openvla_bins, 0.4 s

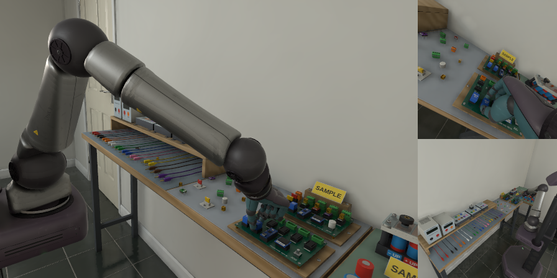R 116 200 607, -11 92 39, 76 -17 63, 4, tips 16 34 124, 15 62 125, 6 45 63, -10 43 56, -22 42 51. Base. Camera 375, 6 -97 -24

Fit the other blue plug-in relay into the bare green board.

128 128 128 128 128 128 28 127 112 133 126 144 133 128 128 128 128 128 128 128 128 128 128 128 128
